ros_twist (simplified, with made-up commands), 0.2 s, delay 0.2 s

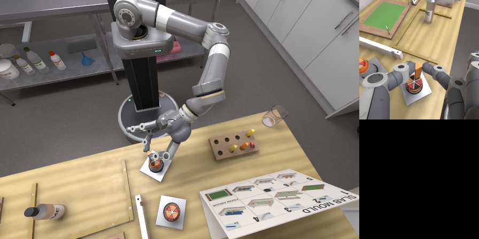R 668 -33 195, 29 -73 -62, -93 -36 0, 11, tips 0 -19 175, 30 103 173, 0 15 178, -30 99 175. Camera 856 -19 770, -44 18 -88, 25 97 7

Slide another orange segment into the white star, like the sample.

twist: {linear: {x: -0.001, y: -0.002, z: -0.003}, angular: {x: 0.00, y: 0.00, z: 0.00}}
gripper: {position: 0.000}
thumb: {thumb_x: 0.000, thumb_y: 0.000, thumb_z: 0.000}
index: {index_x: 0.000, index_y: 0.000, index_z: 0.000}
middle: {middle_x: 0.000, middle_y: 0.000, middle_z: 0.000}
ring: {ring_x: 0.000, ring_y: 0.000, ring_z: 0.000}
